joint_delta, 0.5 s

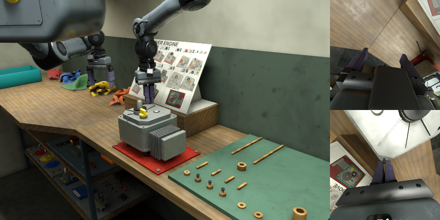R joints 81 8 -110 71 -67 -2 114, 512 -39 160, 0 0 -100, -65 76 0, 9. L joints 41 -7 25 58 -79 -111 62, 590 229 193, 0 0 -100, 0 -100 0, 94. Torso joints 657. Base. Camera -512 -499 521, 88 34 -34, 34 -94 -4

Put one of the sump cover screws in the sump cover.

R487494494483511496490497 B500500500
